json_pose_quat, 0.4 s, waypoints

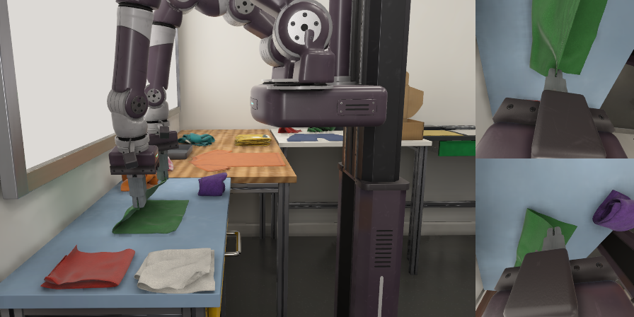R 401 -103 876, -6 -1 -100, -84 -55 5, 2. L 408 134 876, 0 -19 -98, -100 0 0, 2. Base. Camera 183 993 1136, 0 -98 -19, -100 0 -1
{"right": {"position": [0.401, -0.103, 0.876], "rotation": [0.016, 0.879, -0.476, -0.024], "gripper": 0.002}, "left": {"position": [0.408, 0.134, 0.876], "rotation": [0.067, 0.704, -0.704, 0.068], "gripper": 0.002}, "base": [0.000, 0.000, 0.000]}

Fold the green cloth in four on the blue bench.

{"right": {"position": [0.374, -0.102, 0.850], "rotation": [0.027, 0.885, -0.462, -0.042], "gripper": 0.003}, "left": {"position": [0.385, 0.134, 0.850], "rotation": [0.087, 0.705, -0.702, 0.049], "gripper": 0.003}}
